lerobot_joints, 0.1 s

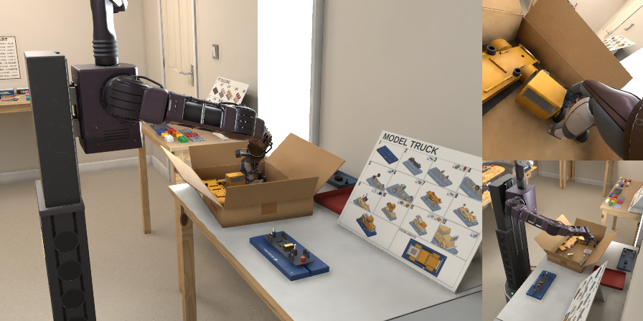R joints 75 3 -106 56 113 -37 -45, 526 130 26, 1 0 -100, 11 99 0, 41, tips 13 12 105, 20 66 105, 5 66 105, -8 34 55, -18 33 50. Torso joints 681. Base. Camera -168 -1348 575, 40 87 -28, 91 -42 -1
{"j1.pos": 74.9, "j2.pos": 3.2, "j3.pos": -105.9, "j4.pos": 56.3, "j5.pos": 113.2, "j6.pos": -37.1, "j7.pos": -45.2, "grip.pos": 51, "thumb_x.pos": 12.8, "thumb_y.pos": 12.2, "thumb_z.pos": 104.7, "index_x.pos": 19.7, "index_y.pos": 66.1, "index_z.pos": 105.0, "middle_x.pos": 4.9, "middle_y.pos": 66.3, "middle_z.pos": 105.2, "ring_x.pos": -8.4, "ring_y.pos": 33.7, "ring_z.pos": 55.5, "little_x.pos": -18.1, "little_y.pos": 32.8, "little_z.pos": 50.0, "t1.pos": 681.3, "forward.pos": 0.0, "left.pos": 0.0, "turn_left.pos": 0.0}

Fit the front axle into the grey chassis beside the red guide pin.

{"j1.pos": 74.9, "j2.pos": 3.2, "j3.pos": -105.9, "j4.pos": 56.3, "j5.pos": 113.2, "j6.pos": -37.0, "j7.pos": -45.1, "grip.pos": 44, "thumb_x.pos": 12.8, "thumb_y.pos": 18.2, "thumb_z.pos": 104.7, "index_x.pos": 19.7, "index_y.pos": 61.1, "index_z.pos": 105.0, "middle_x.pos": 4.9, "middle_y.pos": 61.3, "middle_z.pos": 105.2, "ring_x.pos": -8.5, "ring_y.pos": 33.7, "ring_z.pos": 55.8, "little_x.pos": -17.9, "little_y.pos": 33.2, "little_z.pos": 50.0, "t1.pos": 681.3, "forward.pos": 0.0, "left.pos": 0.0, "turn_left.pos": 0.0}
